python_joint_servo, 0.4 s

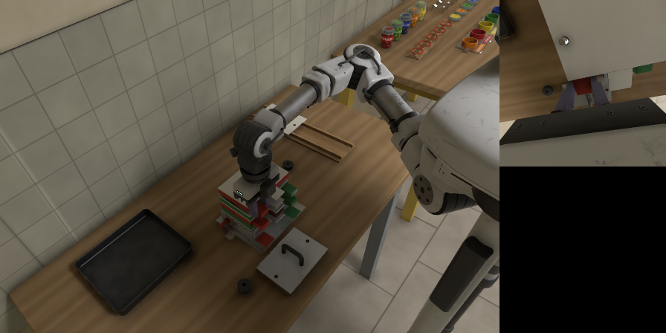R joints 23 102 -85 124 -77 87 -90, 538 253 131, -1 0 -100, 20 -98 0, 29. Torso joints 665. Base. Camera 52 582 856, 60 -39 -70, -60 -80 -7
arm.servo_j([0.405, 1.775, -1.481, 2.171, -1.343, 1.526, -1.570])
arm.gripper.move(0.029)
torso.move(0.665)
base.move(0.000, 0.000, 0.000)

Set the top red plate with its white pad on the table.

arm.servo_j([0.413, 1.828, -1.385, 2.134, -1.251, 1.589, -1.592])
arm.gripper.move(0.000)
